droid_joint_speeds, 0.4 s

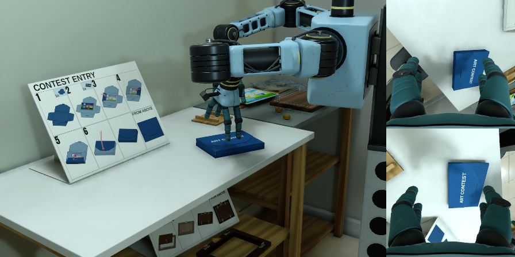R joints 102 44 -106 108 -79 79 100, 435 -144 931, -7 6 -100, -77 63 9, 112, tips 19 -67 130, 19 67 131, -19 68 130, -19 -67 130. L joints 92 47 -101 133 -107 72 49, 374 82 908, 20 -17 -97, 75 -61 26, 112, tips 19 66 131, 19 -66 131, -19 -66 131, -19 66 131. Torso joints 677. Base. Camera -155 1505 1394, 38 -87 -31, -92 -40 -1

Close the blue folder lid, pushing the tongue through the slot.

done
